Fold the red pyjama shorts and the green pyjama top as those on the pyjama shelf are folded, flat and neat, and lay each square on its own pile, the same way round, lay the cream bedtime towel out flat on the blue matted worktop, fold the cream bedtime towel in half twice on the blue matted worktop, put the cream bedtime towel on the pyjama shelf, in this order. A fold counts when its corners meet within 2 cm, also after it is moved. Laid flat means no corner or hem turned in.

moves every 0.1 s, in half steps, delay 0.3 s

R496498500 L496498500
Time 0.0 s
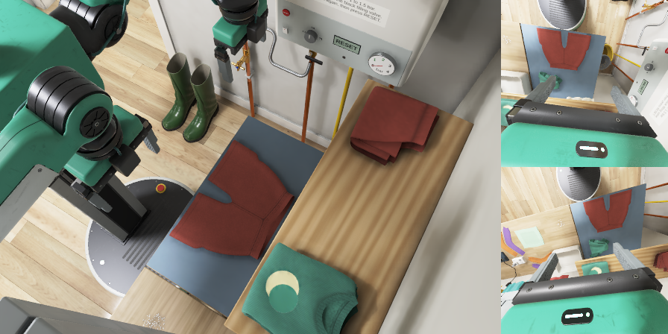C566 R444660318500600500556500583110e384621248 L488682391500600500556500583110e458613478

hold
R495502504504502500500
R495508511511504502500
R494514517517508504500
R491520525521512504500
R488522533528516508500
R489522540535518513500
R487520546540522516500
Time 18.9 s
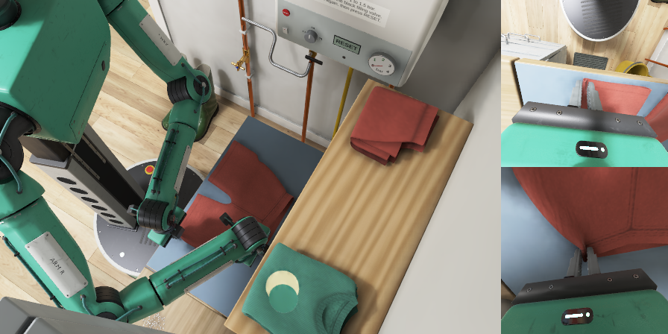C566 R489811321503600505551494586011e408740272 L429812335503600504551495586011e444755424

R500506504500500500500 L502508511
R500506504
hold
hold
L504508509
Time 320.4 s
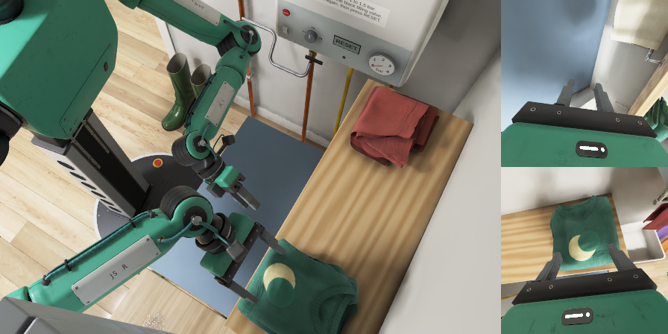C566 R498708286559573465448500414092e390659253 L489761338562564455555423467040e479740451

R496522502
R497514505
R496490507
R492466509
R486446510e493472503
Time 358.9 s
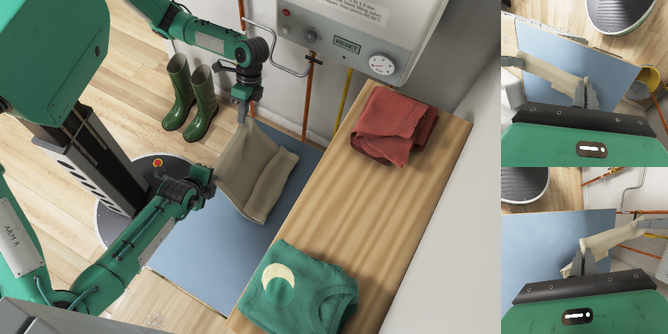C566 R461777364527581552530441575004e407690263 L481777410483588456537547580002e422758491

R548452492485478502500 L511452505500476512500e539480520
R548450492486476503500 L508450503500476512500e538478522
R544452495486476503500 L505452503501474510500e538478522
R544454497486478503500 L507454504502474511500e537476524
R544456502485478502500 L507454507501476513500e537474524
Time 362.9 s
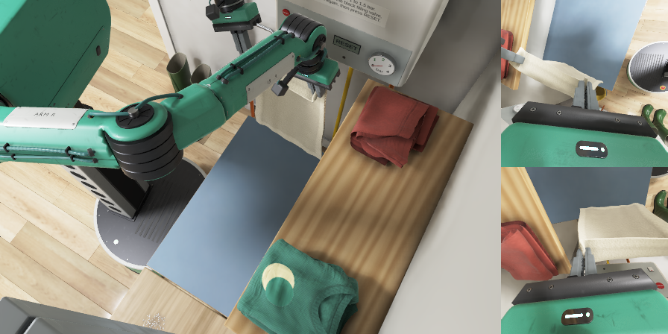C566 R529719394523597505418516555004e452647327 L488719420523583450417543534002e451732515

hold
hold
hold
L493498500
hold
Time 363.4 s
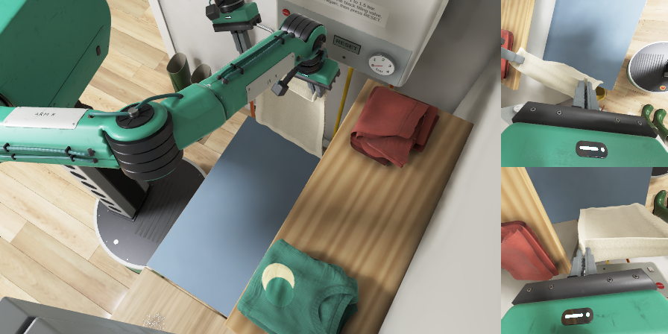C566 R529719394523597505418516555004e452647327 L488719420523583450417543534002e451732515

hold
hold
hold
hold
hold
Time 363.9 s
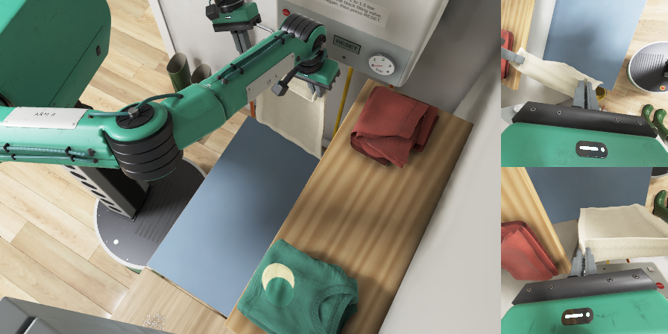C566 R529719394523597505418516555004e452647327 L488719420523583450417543534002e451732515

hold
hold
hold
hold
hold
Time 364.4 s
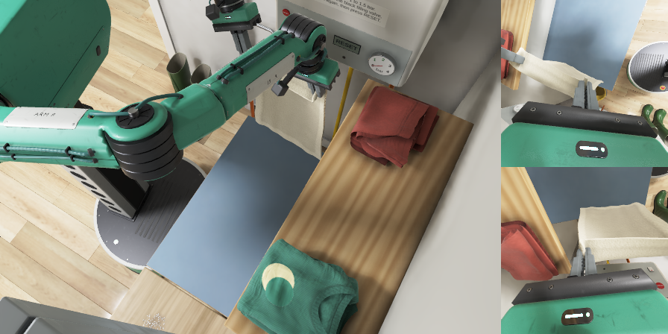C566 R529719394523597505418516555004e452647327 L488719420523583450417543534002e451732515

hold
hold
hold
hold
hold
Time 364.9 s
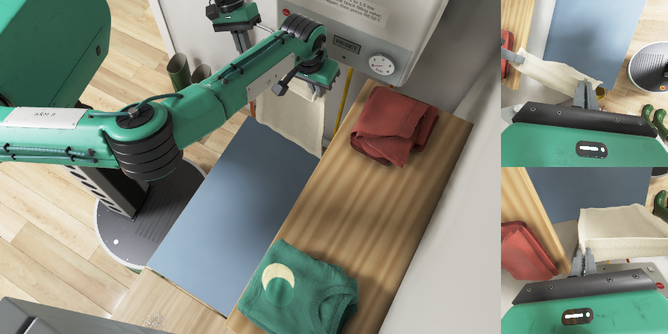C566 R529719394523597505418516555004e452647327 L488719420523583450417543534002e451732515

hold
hold
hold
hold
R492520495 L486520500
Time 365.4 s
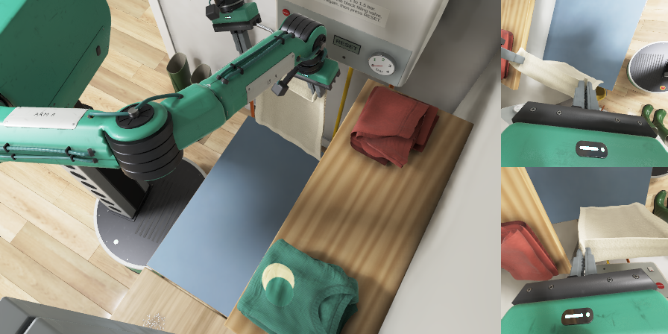C566 R529719394523597505418516555004e452647327 L488719420523583450417543534002e451732515

R484540495 L478540500503500502500
R481548493 L472546499
R481544488498500496500e500512493 L473544494504500500500
R483542482 L476542489
R483540478 L477540488503500502500
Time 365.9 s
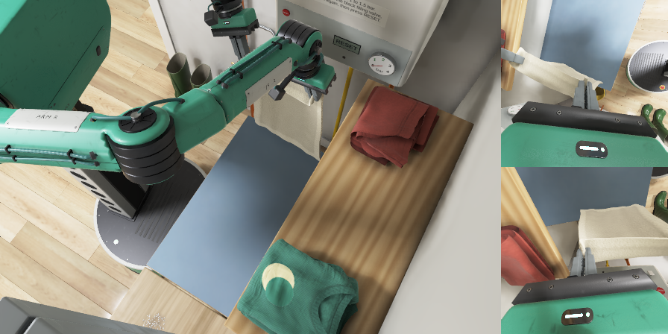C566 R527725394523597505418516555004e452649326 L486724420523584450416543534002e448734516

R484538473500502496500 L476538482503500502500
R483534470499502494500 L476534475504500500500
R482532465 L473530471
R479530463 L471530467504500500500
R476530459498500496500e492504471 L469530466504500500500
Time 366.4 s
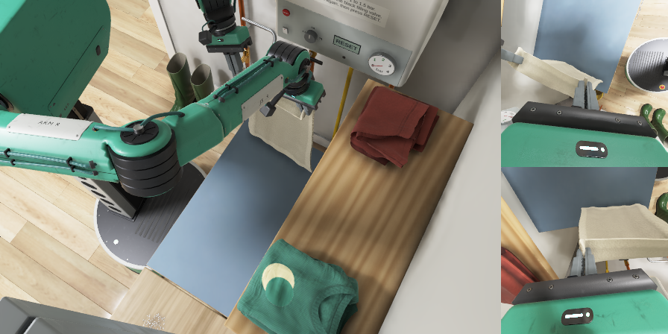C566 R523735391524597505418518555004e451652322 L482735416523585452417543535002e441738516

R475530458e491500470 L470530465504500500500
R476530456 L470532465503500499500
R476534456500502496500 L469534463503500499500
R476536456 L466534460504500500500
R475536453500502496500 L468534458506500499500
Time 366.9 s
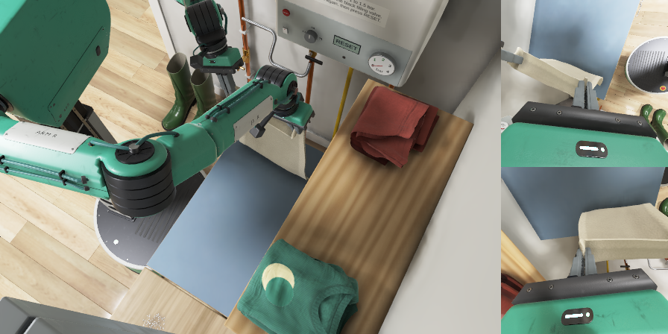C566 R517743382525597503419519555004e449653314 L476743407524586455417543537002e439743509

R475536451500500496500 L468536458
R472536451500500496500e483510460 L466538457503500499500
R472538451500500496500e485512467 L466538457504500500500
R473540452500502496500e484514466 L468540458504500500500
R473542452e484522466 L468542458504500500500
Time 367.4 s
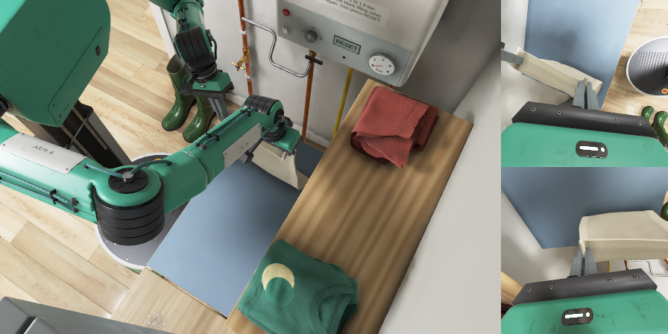C566 R510754370527596504419521555004e445657303 L469754395526586457418543538002e434751498

R472544451e484520469 L465544459504500500500
R472546451 L466546460504500498500
R471548453 L466548460504502498500
R471548453e473550457 L466548460e485514467
R472550451499502497500e470556455 L466550460504502500500e485512467
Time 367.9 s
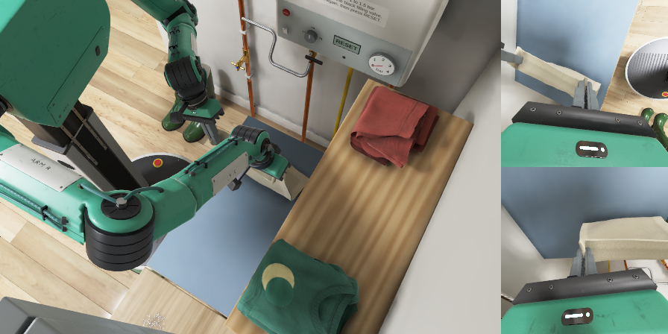C566 R504764359529596505420521556004e442660296 L463764385527587459419543539002e431755491

R472552451 L468550458e482512465
R471550453 L468550458503500499500e480512464
R471548456e466550464 L465548461504500498500e482512465
R471546456500502500500e459556460 L465548461
R472546454e467540470 L468546461503500499500
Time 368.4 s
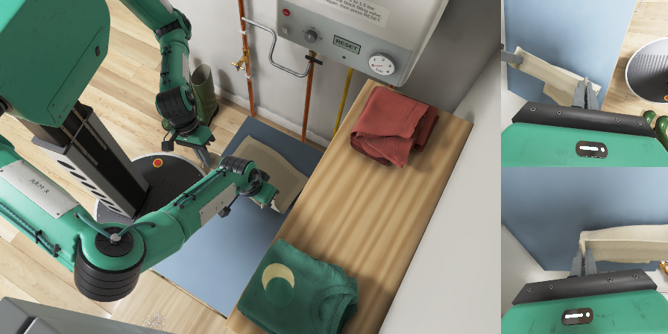C566 R496779346529596505420521556004e434671285 L456779373528588462420544541002e425759481

R474544455500502500500 L469544459504500498500
R476544456501500503500 L470544462
R474544455500500504500e471534479 L469544463504500498500
R473542457501500503500e464540475 L469542463
R473542457501500503500e468536480 L468542461502500497500
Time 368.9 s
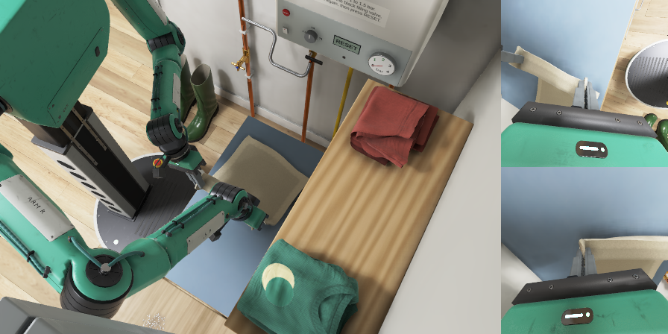C566 R490789336527596505420520557004e427680278 L450790363531588464421545542002e421762473

R475540458501498503500 L468542461502500497500
R475540458501500503500 L470540462502500497500
R475540461501500503500 L470540465e488502459
R477536462498500503500 L474536467504500498500e491500461
R485522476499500502500 L481522478
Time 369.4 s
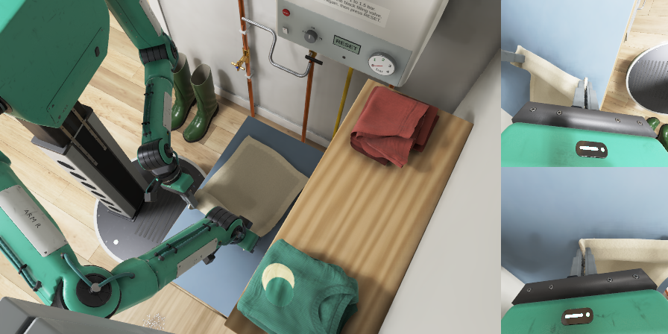C566 R484801325523597507419515556004e420688273 L443801352534588466423546543002e415763464

hold
R500498500
hold
hold
hold
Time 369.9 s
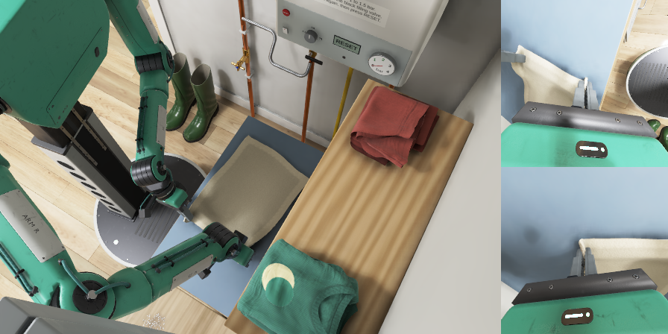C566 R480807318520598507418513556004e417691271 L440807345535588467423547544002e413763456

R491500487498500499500e483508489 L486500489499500502500
R482500472e468516480 L478500474
R478500464498500499500e465512477 L473500464501500503500
R478500467497500498500e474500481 L473500464500502504500
R480500468 L472500466500502504500
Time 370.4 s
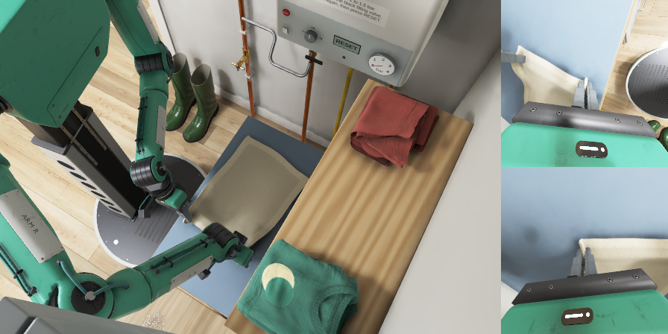C566 R479807317520598506418513556004e416691270 L439808344535588467423547543002e413764455

R480500468 L475500468500500504500
R480500468498500499500 L475498465
R478500467496500500500 L475500465501500503500e494492461
R477500469 L473498464501500503500e496492462
R481500471 L475498468500502504500
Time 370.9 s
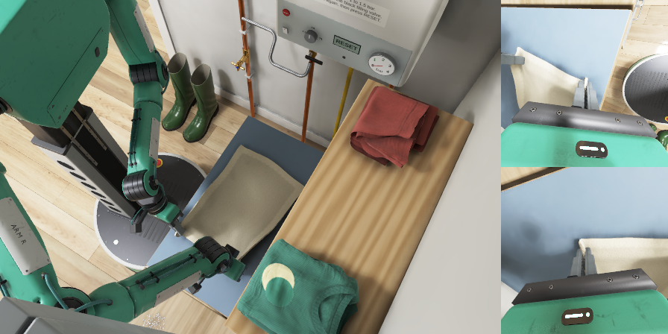C566 R474808307520598505418514556004e407691264 L433808333532588466422545543002e409763444

R487498483 L483500482
L493498496
hold
hold
hold
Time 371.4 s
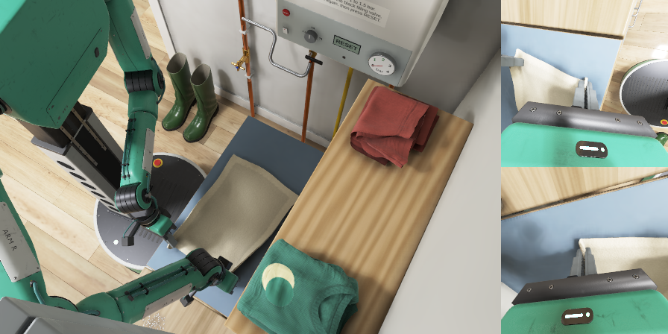C566 R470808300520598503418515556004e403690261 L429808326530589466421544544002e408762438

R497498501498500499510 L494500501500500500510
R497498501498500499506 L494498501500500500507
R498498503500500500512 L498498503500500500506
hold
R501498503500500500519 L500498504500500500515
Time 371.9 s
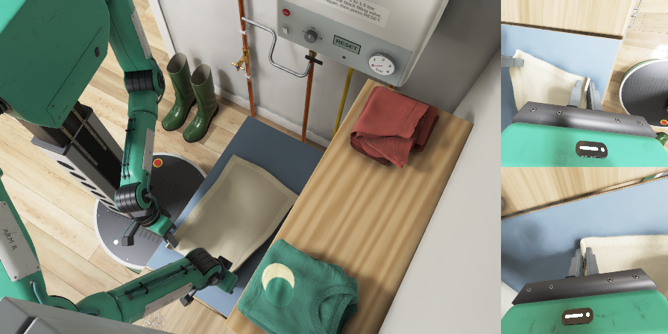C566 R470808300520598503418515556014e403690261 L428808326530589466421543544012e408762438

R502498501
R503498499 L496498502
R508498495 L491498506
R516498489499500497500 L485496512
R523498486 L483494515
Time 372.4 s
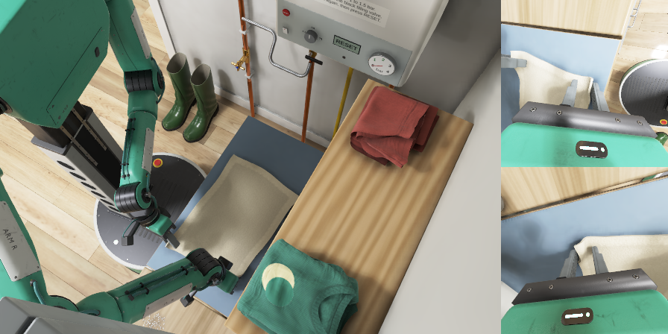C566 R470808300520598503418515556030e403690261 L428808326530589466421543544027e408762438

R522498488497502498505 L481490514500500500507
R517484492497506498500 L487480509500504500500
R505468496496512495506 L493466503500512500511e517498499
R497454498495516492500 L498456496502516501500e525496494
R493448500495518492500e485474483 L499452494502516501500e525496490
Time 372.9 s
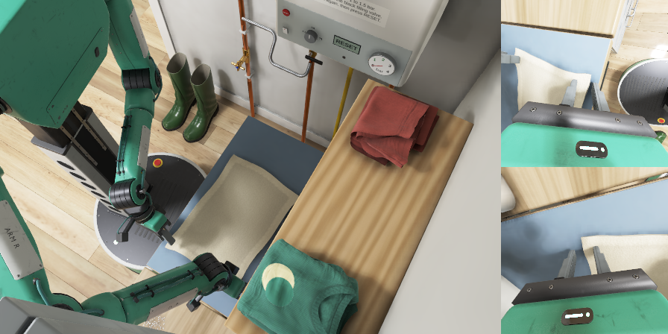C566 R476807297522598501420517557035e405690262 L424806328530589466422543545034e405762440

R493452500499522497500 L500456496506520499500
R494464501504526498500 L501466498510526495500
R494472501506530499500 L501474498514530490500
R493474500508532498500 L499476497515530488500
R492474502508532498500 L500474500515530488500
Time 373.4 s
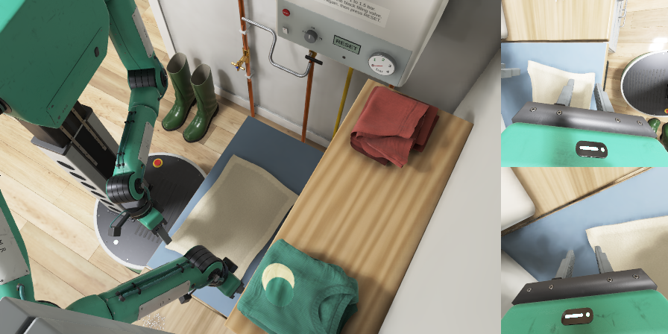C566 R475796296525597496431521569041e401685259 L424796327525590465430542558040e410762439

R493476500507530500500 L500476500514528490503e538486477
R493474503508530498500 L500478500514530490500e552482474
R494476501508532498500 L503478499515530491500e563478472
R493478503508532498500 L502480501516530489500e570472469
R493478503506530499503 L500480500515528488500e559472471
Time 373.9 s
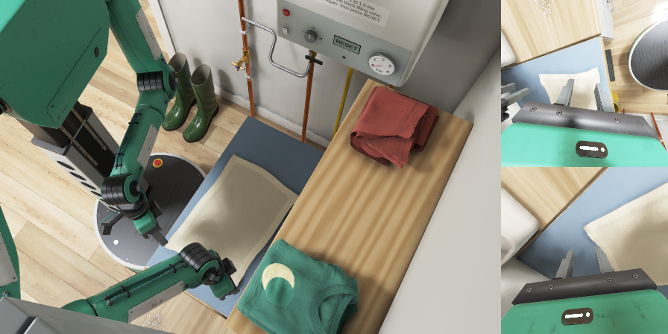C566 R473790295525597495454517587041e396684256 L424790326525592470454539580043e419759434

R492480502506530499500 L500482500514528490500e541476474
R492480502508532498500 L500480500514530490500
R492480502508532498500 L500482500515530488500
R493480503508530498500 L500482500515530488500
R492484505507530497500e495494497 L500484500515530491500
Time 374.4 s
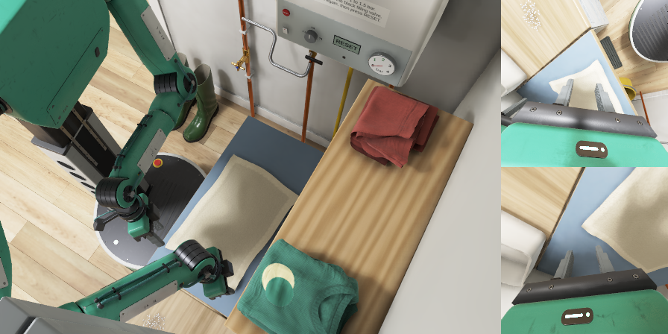C566 R472785295525597494481511598044e392684254 L425785325527593475481530594043e434753427

R493484503507530497500e495494497 L500484500515530491500
R493484503507532500500e492502497 L500486500514530490500
R491488504507532500500e488508497 L502488501514528490500
R491490504508530498500e489506498 L501490503515528488500
R491488504507530497503 L499490502515530488503
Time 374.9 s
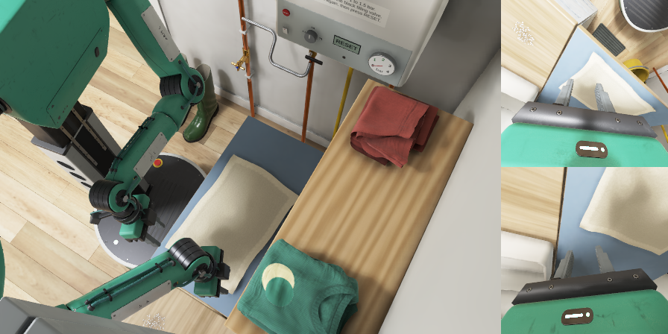C566 R470780295526596494510503599044e389683253 L425781325531593480511517598043e440748421

R491490504508532498500 L500492500515530488500
R491494504507532500500 L499494502514530490500
R492494505507530500500 L501494503514530490500
R492494505507530497500 L501494503514528490500e520476480
R492496505504522498500 L501496503512520493500
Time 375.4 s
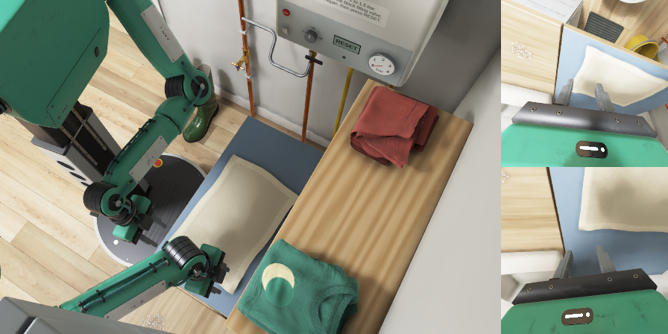C566 R468778295525597494539496592047e385684252 L425779324536592484539501592043e445742416

R493498503503510499500
R498498503
hold
hold
hold
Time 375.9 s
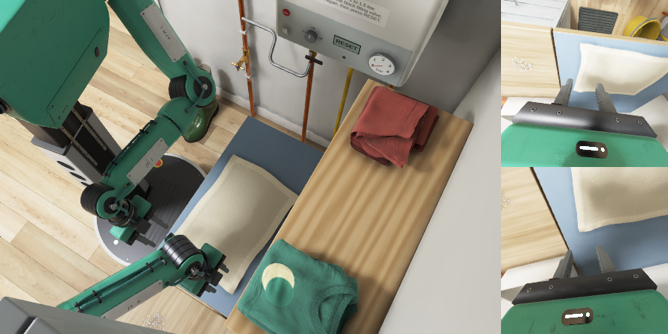C566 R466778295524597494555491583047e383686252 L425778324539591485554491584046e449738413

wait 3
R500498504 L498500503
hold
R500498504
hold
hold
R499500502 L498500503
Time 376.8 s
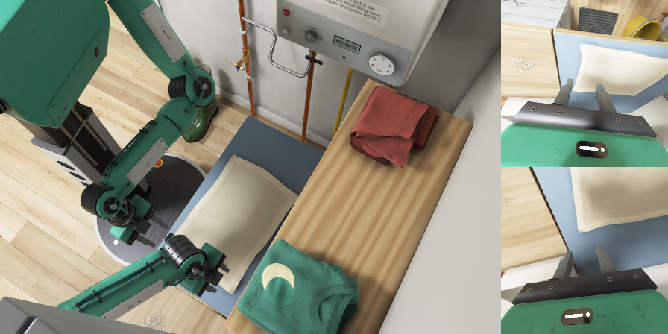C566 R467778296525597494555491583047e383686252 L425779324538591485554491584046e449738413

R498510503e504508500 L498510503e501512498
R498528503e504526500 L499528502e502528497
R498542503e504542500 L501542503e501542498
R499550502e503550502 L499550502e498546499
R501550503e503550502 L499550502e497546501
R499546502e503548502 L498546503e500544500
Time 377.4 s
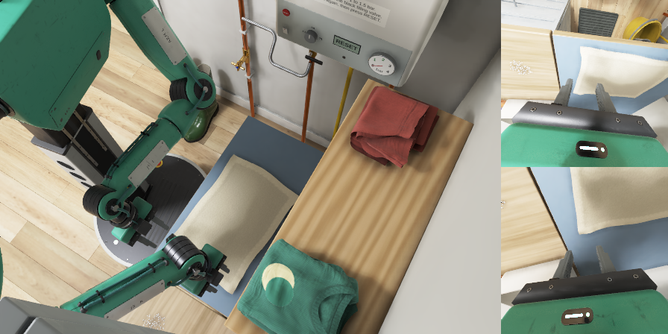C566 R467782296525597494555491583047e384689252 L425783324538591485554491584046e449741413

R499536502e500542500 L500536504e501542498
R499524502e498534499 L500524504e502536497
hold
L499500502
hold
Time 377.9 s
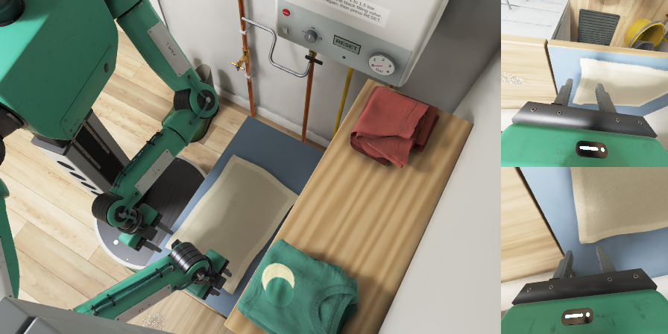C566 R467795296524597494555491583047e384701252 L425795324538591485554491584046e449753413

R497500505
hold
R501504503 L501504503
R506522506 L505520503500502500500
R509536508499500502497 L510534504501504503497
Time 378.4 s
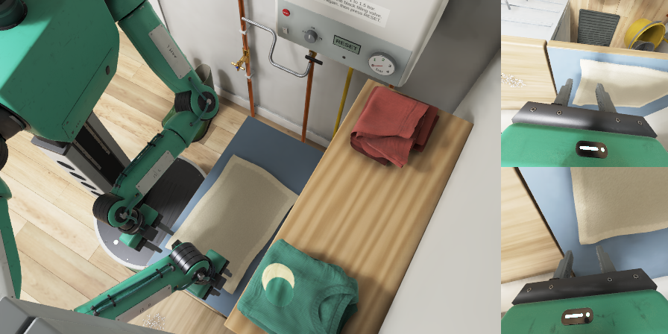C566 R467795296525597494555491583047e384703252 L425796324538591485554491584046e449756413

R507538507501502503500 L510538504502504504500
R506534506 L508532503
R501530506 L502528504
R498526503 L500526504
R496522502 L499524502
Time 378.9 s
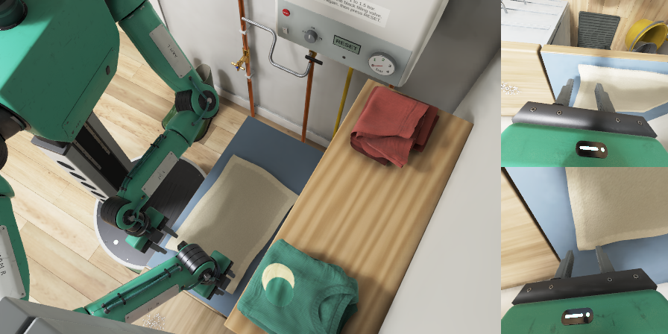C566 R469804297523597494556492583044e387708254 L427804324536592486556491582043e449757415

R499520502 L499520502
R499516502 L499516502e501500498
R499512502e508502503 L499512502
R499506502 L501506503
hold
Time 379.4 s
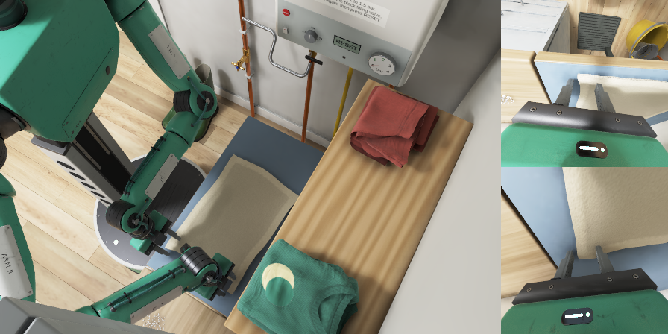C566 R469810297523597494556492583044e388711255 L427810324536592486556491582043e447759416

L498504503502500501500
hold
hold
R500502504500500500496 L500504504500500500496
R501504506500500500490 L501504506500500500491
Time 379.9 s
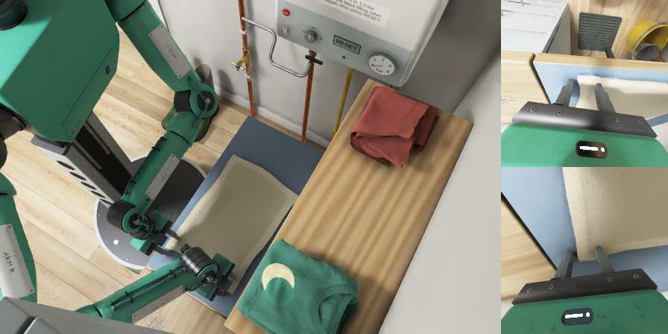C566 R469811297523597494556492583044e389711256 L427811324536592485556491582042e448759416

R503504507 L504504509
R504504509501500498493 L505504510502500501492
R505504510 L505504510
R504504509500498500495 L505502510503500499495
R506504513 L507502512
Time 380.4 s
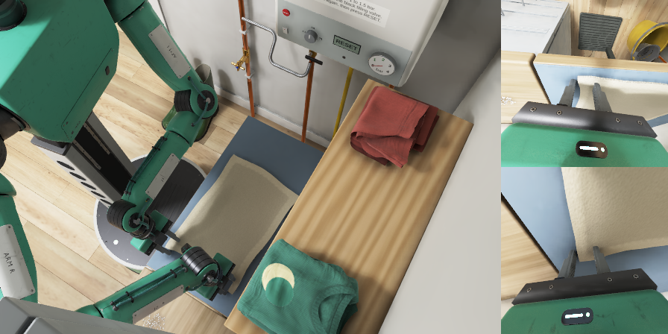C566 R469811297523597494556492582027e390711256 L427811325536592485556492582026e448759417

R505504510500500500495 L507502512501500498495
R505504510 L507504512
R504504509501500498495 L506504509500500500494
R505506510 L506504509
R502506508500500500497 L505504508500500500497
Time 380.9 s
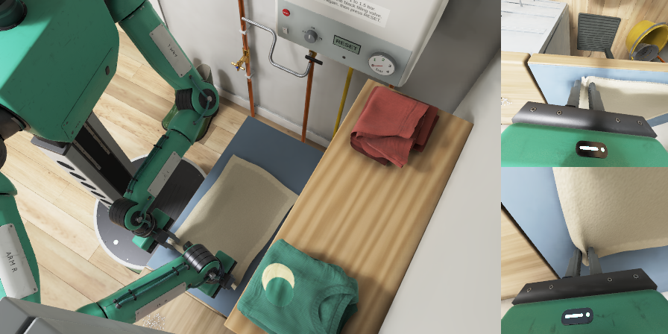C566 R470811299523597494556492583016e391712257 L428811326536592485556491582016e449759418

R504506509 L505504508
L503506507
R503506507
hold
L505506508
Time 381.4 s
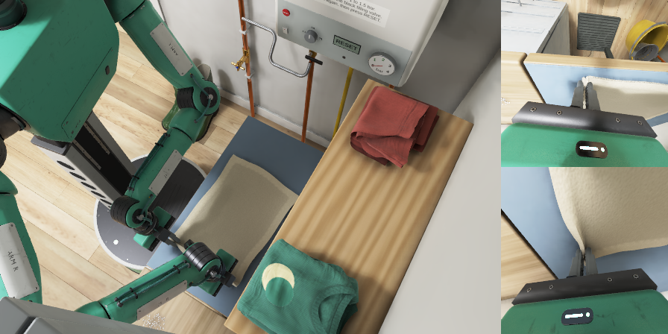C566 R471811300523597494556492583006e392712257 L429811327536592485556492582005e450759419

hold
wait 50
R504486509497500501500 L506484509499500502500
R506466513496500502500 L509464513498500503500
R509452515493500503500 L508450514495500504500e523490512
R509450515492500505500 L506450516492498505500e524488515
